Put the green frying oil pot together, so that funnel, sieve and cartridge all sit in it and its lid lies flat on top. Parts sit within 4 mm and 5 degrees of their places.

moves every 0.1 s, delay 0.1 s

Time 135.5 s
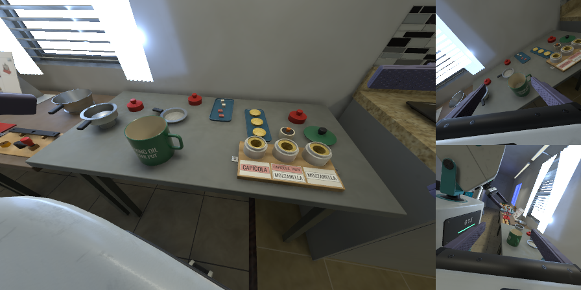C544 R544513278404507528527485595128e610578230 L428513299525550583585529457128e370541230

hold
B500500503
B500500512
B500500524
B500500536
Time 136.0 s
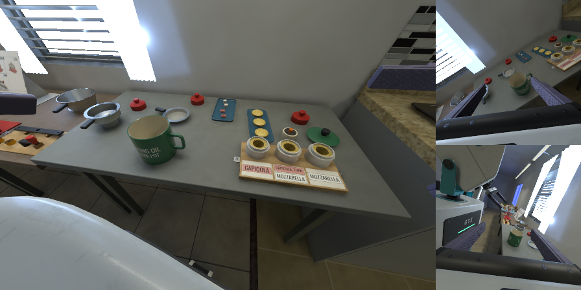C544 R544513278404507528527485595128e610578230 L428513299525550583585529457128e370541230

L499500500 B500500547
R499500500 L499500499 B500500556
B500500563
B500500569
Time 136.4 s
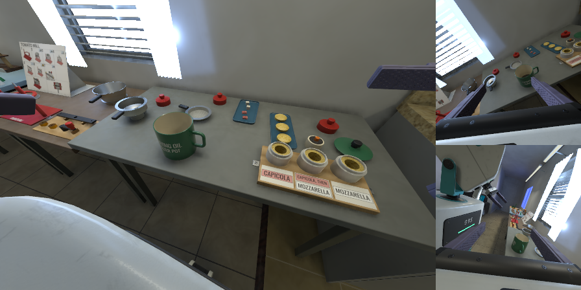C544 R544513278404507528527485595128e610578227 L428513299525550583585529457128e371541233

R500500501 B500500573
B500500576
B500500576
B500500573
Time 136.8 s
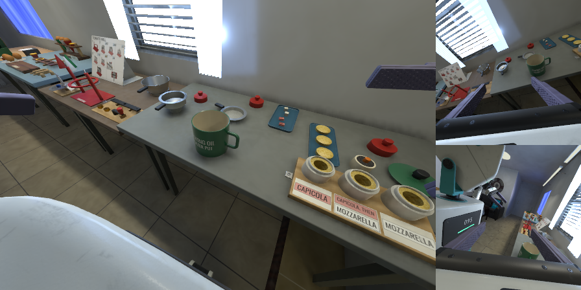C544 R544513278404507528527485595128e610578230 L428513299525550583585529457128e370541230

B500500569
R500500499500500500500 B500500564
B500500557
B500500548
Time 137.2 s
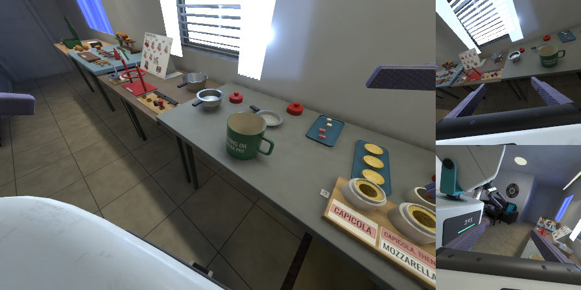C544 R544513278404507528527485595128e610578228 L428513299525550583585529457128e371542232

R501500500 B500500537
B500500526
B500500514
R501500500 L501500501
